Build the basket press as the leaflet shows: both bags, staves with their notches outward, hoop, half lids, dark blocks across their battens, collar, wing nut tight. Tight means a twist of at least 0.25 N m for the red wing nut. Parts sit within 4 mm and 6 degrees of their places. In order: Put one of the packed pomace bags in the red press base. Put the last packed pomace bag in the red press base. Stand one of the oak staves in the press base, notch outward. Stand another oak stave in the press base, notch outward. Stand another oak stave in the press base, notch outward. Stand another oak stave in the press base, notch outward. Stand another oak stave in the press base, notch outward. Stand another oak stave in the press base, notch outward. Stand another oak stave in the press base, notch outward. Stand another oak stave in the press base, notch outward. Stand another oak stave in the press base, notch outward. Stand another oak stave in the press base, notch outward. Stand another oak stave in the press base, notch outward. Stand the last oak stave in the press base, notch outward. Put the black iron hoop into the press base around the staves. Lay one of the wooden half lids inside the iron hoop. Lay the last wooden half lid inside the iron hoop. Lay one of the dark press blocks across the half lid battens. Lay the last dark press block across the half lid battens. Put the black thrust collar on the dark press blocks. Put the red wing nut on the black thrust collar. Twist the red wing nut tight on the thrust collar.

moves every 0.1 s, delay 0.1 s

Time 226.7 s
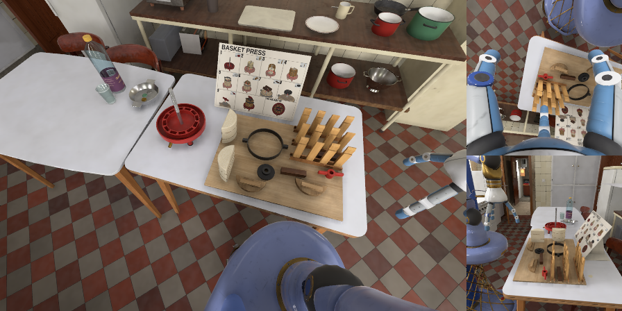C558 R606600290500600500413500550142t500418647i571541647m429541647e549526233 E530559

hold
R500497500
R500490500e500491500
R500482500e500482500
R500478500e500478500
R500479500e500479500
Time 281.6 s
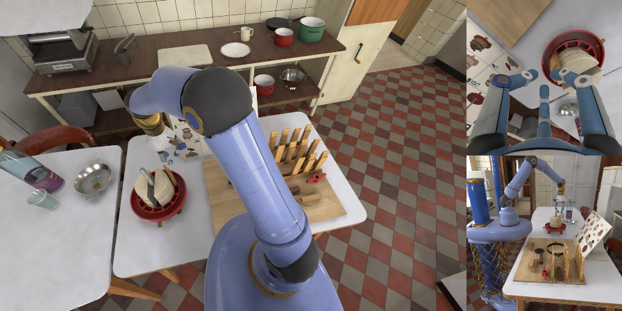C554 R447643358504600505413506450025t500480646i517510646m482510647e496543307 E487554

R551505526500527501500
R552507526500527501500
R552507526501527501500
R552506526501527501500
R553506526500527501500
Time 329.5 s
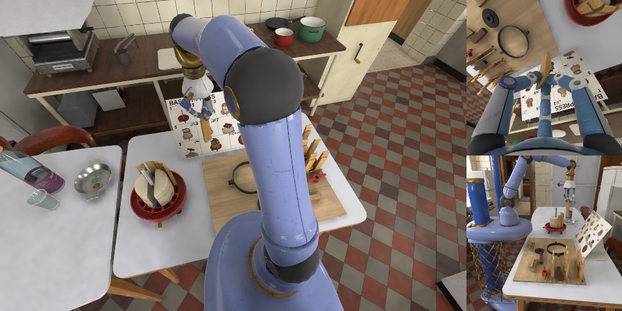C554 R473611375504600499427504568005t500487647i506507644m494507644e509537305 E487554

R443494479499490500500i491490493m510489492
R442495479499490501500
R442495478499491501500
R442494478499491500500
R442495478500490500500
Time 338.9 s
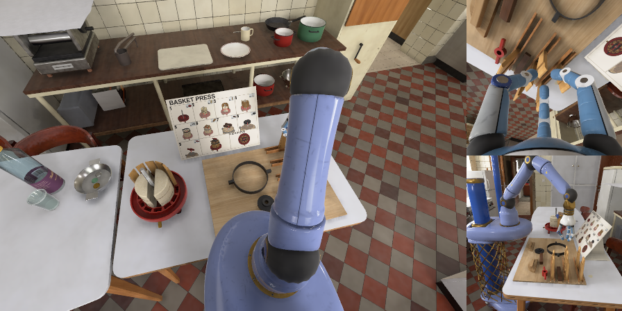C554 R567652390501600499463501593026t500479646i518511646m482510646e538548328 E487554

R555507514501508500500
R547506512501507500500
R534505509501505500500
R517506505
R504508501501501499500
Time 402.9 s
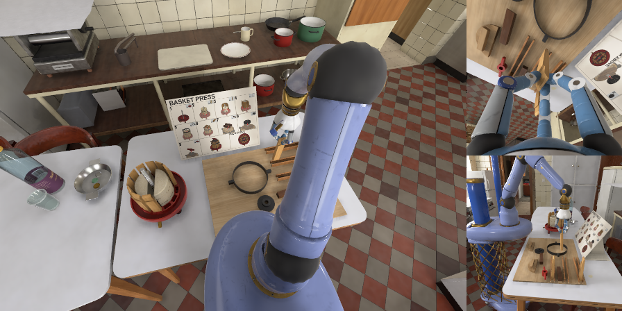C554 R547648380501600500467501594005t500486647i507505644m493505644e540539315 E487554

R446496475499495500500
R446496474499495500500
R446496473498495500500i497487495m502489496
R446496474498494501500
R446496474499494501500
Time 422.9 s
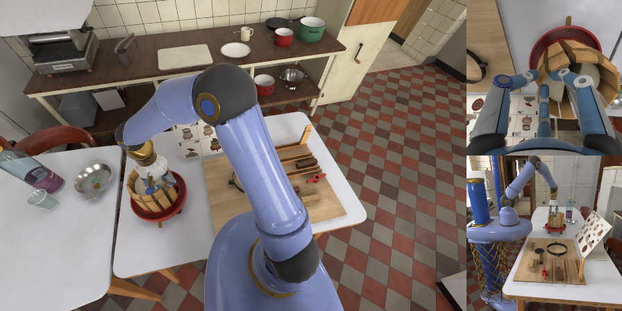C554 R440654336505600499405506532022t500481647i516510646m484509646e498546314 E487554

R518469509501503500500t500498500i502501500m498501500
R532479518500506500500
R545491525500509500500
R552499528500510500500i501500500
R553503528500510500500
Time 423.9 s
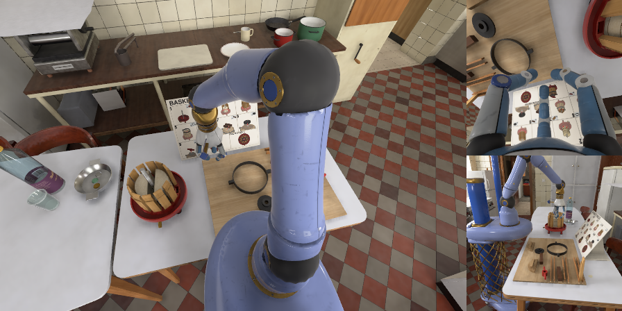C554 R486645361504600499419504559026t500479647i518511646m482510647e521536308 E487554

R553506528501510500500
R553505529501511500500
R553505529501511500500
R553505528501510500500
R553505528501510500500
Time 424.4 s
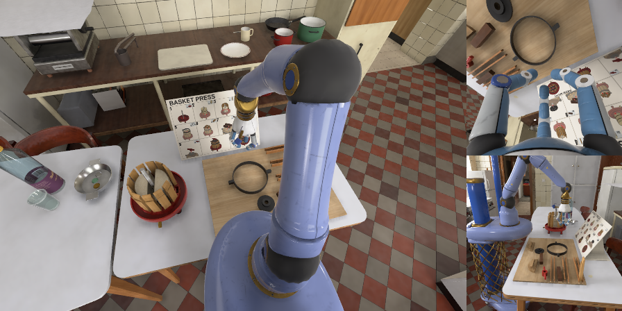C554 R516649377502600499433502574026t500479647i518511646m482510647e531538314 E487554

R552505528501510500500
R552506528501510499500
R553506528501510499500
R553505528501510500500
R552505528501510500500
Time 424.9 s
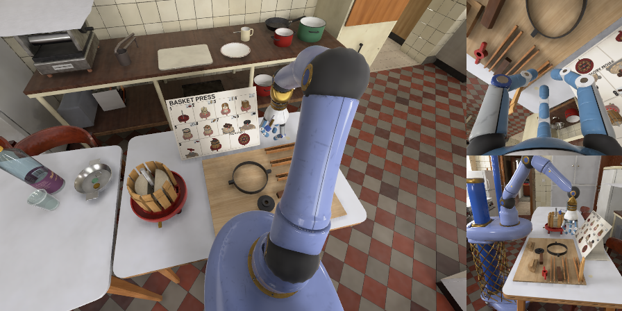C554 R545652393501600499449502586026t500479647i518511646m482510647e541545324 E487554

R553506529501510500500
R552506529501510500500
R553506528501510500500
R553506528501510500500
R550506528502510500500
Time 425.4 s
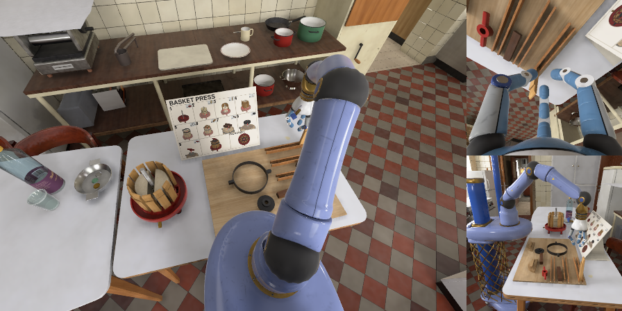C554 R575655408500600499466501594026t500479647i518511646m482510647e554560335 E487554

R541505523502508500500
R531504517501506500500
R517506510
R505508504501501499500
R500506501
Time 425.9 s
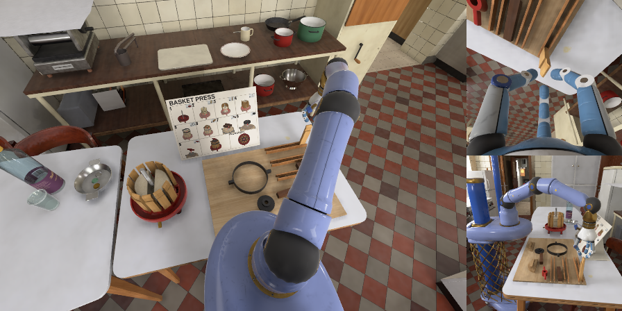C554 R592658417499600500477500597026t500479647i518511646m482510647e563579343 E487554

R499503500
R499502500
hold
hold
hold
R499507501
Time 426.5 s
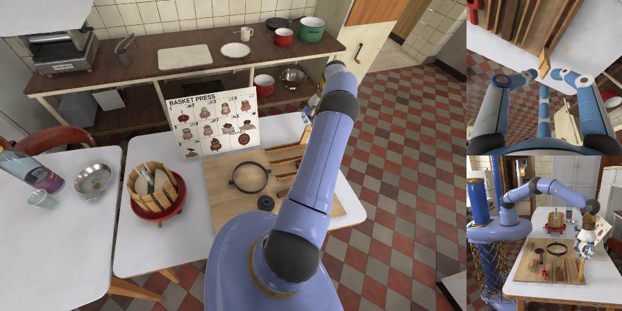C554 R592660418500600500477500597026t500479647i518511646m482510647e563579344 E487554

R498515501
R499518501
R500516500
R500509500
hold
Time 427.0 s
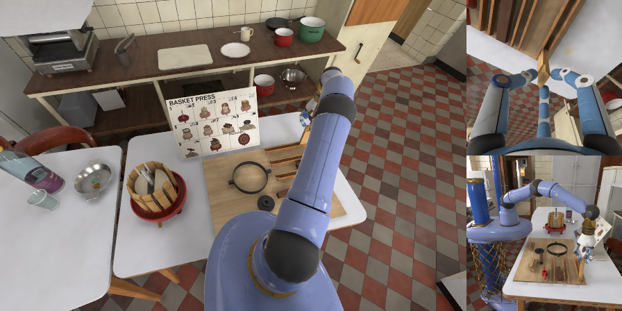C554 R591667418500600500477500597026t500479647i518511646m482510647e563582345 E487554

hold
Rt500503500i498499500m503499500
Rt500505500i496498500m505497500
Rt500505500
Rt500505500i496497500m505497500
Rt500505500i496497500m505497500
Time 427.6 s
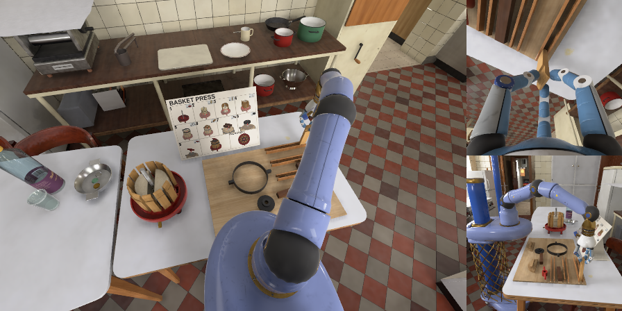C554 R591667418500600500477500597018t500483647i515509647m485509647e563583345 E487554

Rt500503500i496497500m505497500
Rt500500499i495497500m500500499
Ri495497499
Rt500500499i494496499
Rt500505498i496497497m505497498
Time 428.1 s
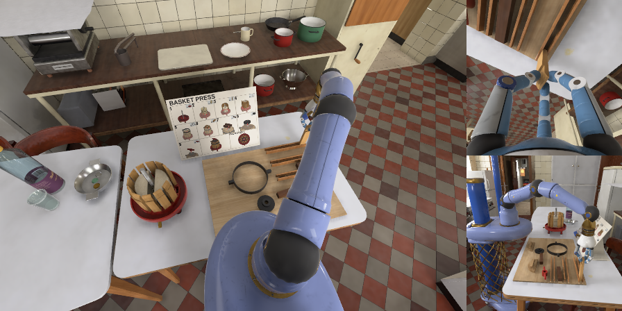C554 R591667418500600500477500597012t500484647i510507647m488508647e563583345 E487554

Rt500510496i491494494m511493495
Rt500515493i487491490m517490491
Rt500516492i487489490m514490491
Rm511490492
hold
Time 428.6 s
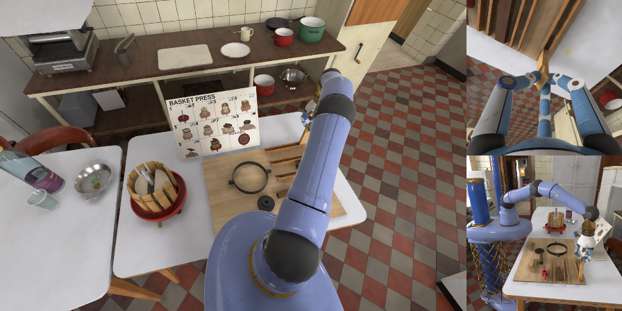C554 R591667418500600500477500597004t500486646i506506645m494506645e563583345 E487554

Rt500514493i489488492m510490493
Rm509489493
R500498500
R500486500
R499473499
R491465495500497500500i490488491m509489492
R480466490500494500500
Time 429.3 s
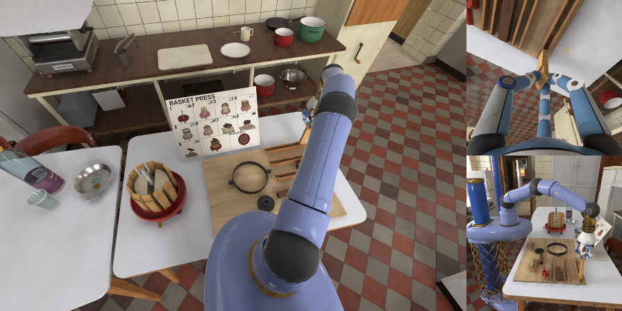C554 R591661418500600500477500597004t500486647i506505645m494505645e563580344 E487554

R465474482500490500500i486491490m513491491e487458481
R452484477499486500500e483457478
R447490474499484500500
R445494473499483500500
R446495473499483499500
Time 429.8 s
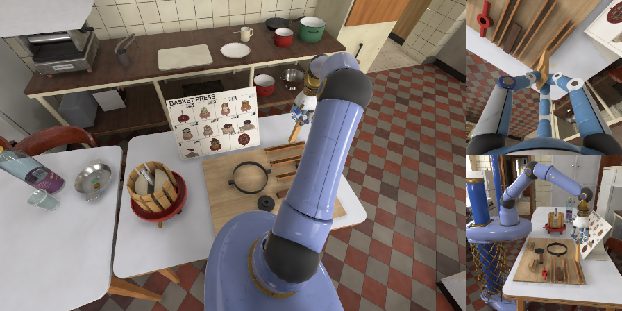C554 R571650408501600501457500590004t500486647i506505645m494505645e554558333 E487554

R446495473499484500500
R445496473499484500500
R445496473499484500500
R446496473499484500500
R446496473499483500500
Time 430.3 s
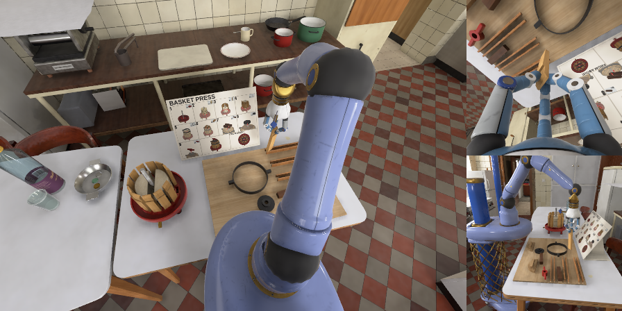C554 R541647393502600501431501573004t500486647i506505645m494505645e542544322 E487554

R446496474499483500500
R446495474499484500500
R446495473498484500500i487490490
R446496473498484500500
R446496473499484500500
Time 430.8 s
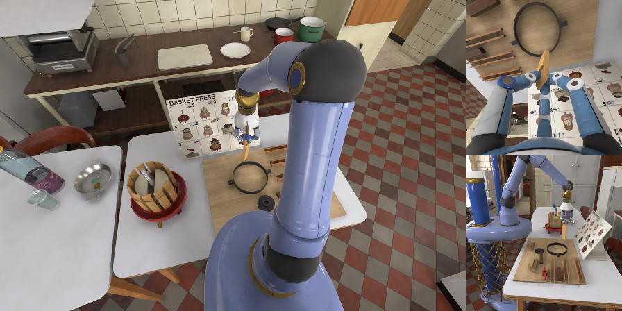C554 R511645378503600501412502547004t500486647i506505645m494505645e532538314 E487554

R446496473499484500500
R447496473499484500500
R447496474499484500500
R447496473499484500500
R446496473499484500500
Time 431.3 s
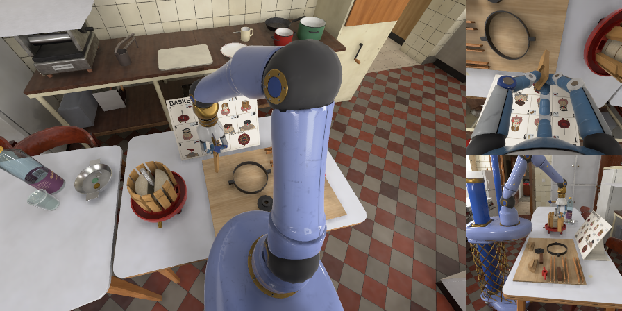C554 R481643363504600501402504518004t500486647i505505645m494505645e522537310 E487554

R447496473499484500500
R448496474499484500500
R452498477499486500500e480511509
R459502481500489500500
R469510488500494501500
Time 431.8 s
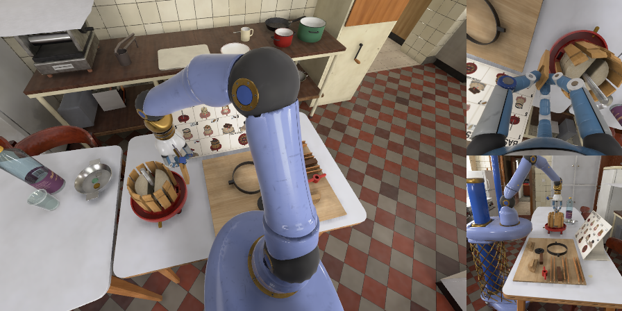C554 R452641349506600501401506488004t500486647i505505645m494505645e511540313 E487554

R478516494
R489515498
R497511499i488489490
R501506499500500500500
R501503500
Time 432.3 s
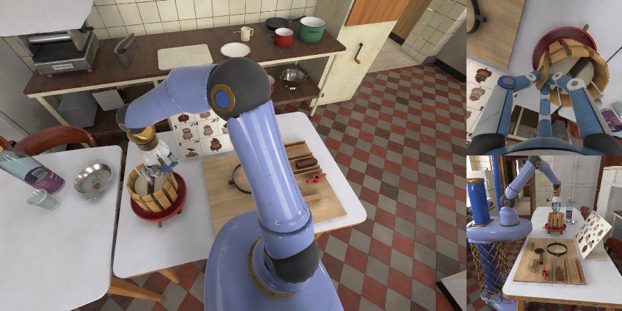C554 R441648345505600501402505482004t500486647i505505645m494505644e503545317 E487554

R500502500i487491490
R500501500
hold
hold
R500501500
R499503500501500500500
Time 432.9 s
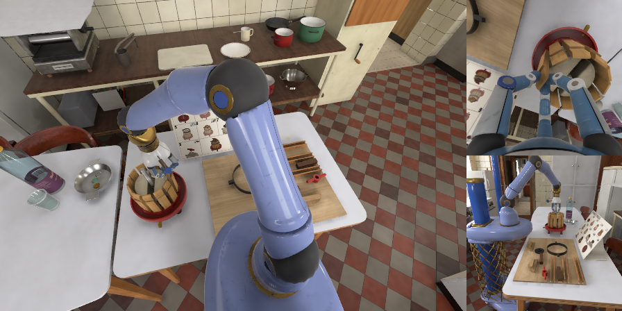C554 R442649345505600501402505482004t500486647i506505645m494505644e503546317 E487554

R498504500501500499500
R497504500501500499500
R498504500501501499500
R499505499
R500505499
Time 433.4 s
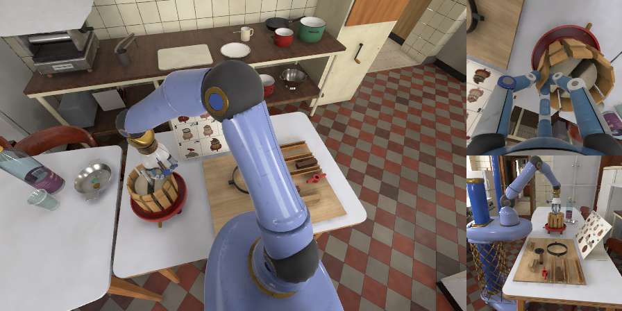C554 R441651345507600503402507483004t500486647i505505645m494505644e501547317 E487554

R500505500
R500505500
R500500500
hold
Ri487490491
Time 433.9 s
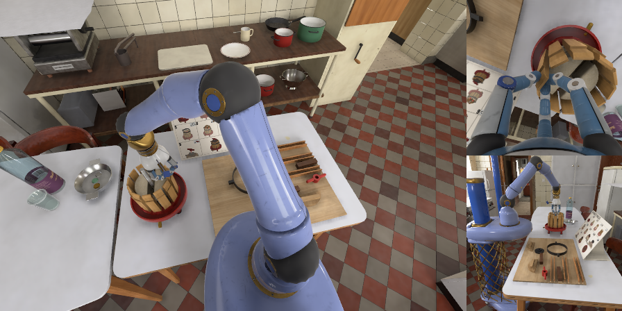C554 R440653345507600503402507483004t500486646i505506645m494506644e500548318 E487554

hold
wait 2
R501499500501499500500
R501497500
R500496500
hold
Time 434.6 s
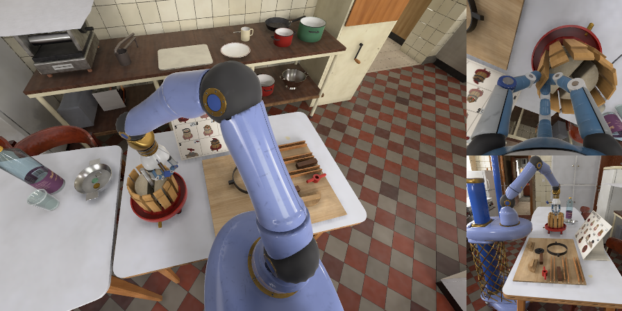C554 R441652345507600504402507482004t500486646i506506645m494506644e500547317 E487554

R500498500
R500498500
hold
hold
hold
R500501500500499500500
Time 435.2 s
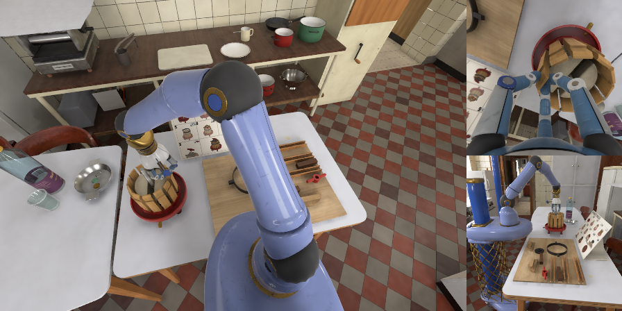C554 R440651345507600504402507482004t500486646i506506645m494506644e500547317 E487554

R500502500
R500504500
R501505500
R501505500
R500505500
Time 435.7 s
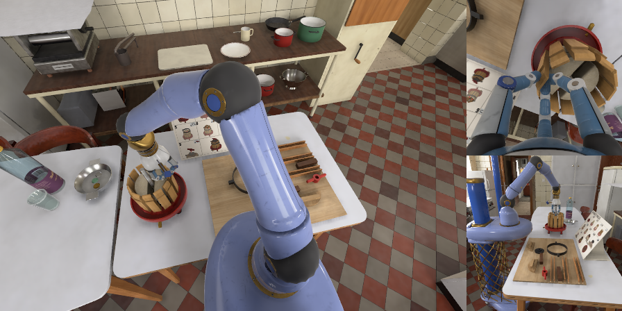C554 R441653345507600504402507482004t500486646i506506645m494506644e500547318 E487554

R500505500
R500505500
R500504500
R500504500
R500505500
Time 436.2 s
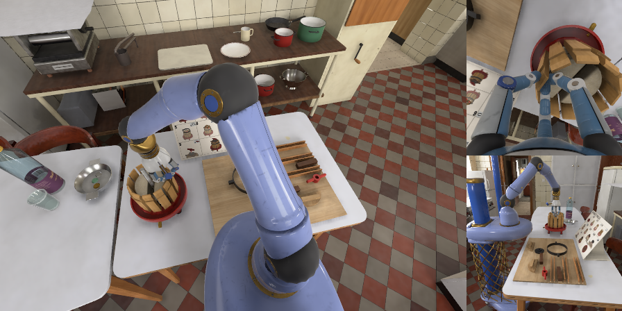C554 R440656345507600504402507482004t500486646i506506645m494506644e499548318 E487554

R500505500
hold
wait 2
Rt500507497i493495496m506495496
Rt500501500i499500500m501500500
Rt500499500i501500500m499500500
